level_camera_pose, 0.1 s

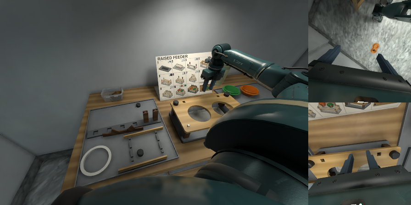R 313 380 545, 1 100 -1, 94 -1 34, 38. L -459 258 -136, -1 100 1, 69 1 -72, 110. Base. Head -34 42. Camera 536, 0 67 74, 100 0 0
R578595386501600499594499534038 L385565216499600501569501428110 B500500500 E500500

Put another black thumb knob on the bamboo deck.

R566596387501600499587500549038
